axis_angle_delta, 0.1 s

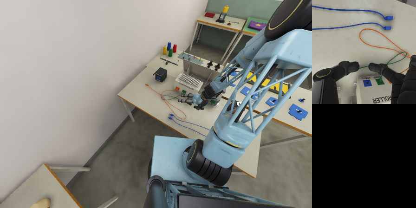R 519 -70 132, 13 19 -97, 38 90 22, 23, tips 0 -24 157, 30 125 157, 0 22 160, -30 124 157. Base. Camera 9 211 932, 53 5 -85, 9 -100 0

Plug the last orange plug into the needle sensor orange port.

position: 0.9 2.0 0.1; rotation: -0.60 0.23 0.77 5.2; gripper: 2.3; thumb: 0.0 -0.1 0.0; index: 0.0 0.0 0.0; middle: 0.0 0.0 0.0; ring: 0.0 0.1 -0.1
base: 0.0 0.0 0.0
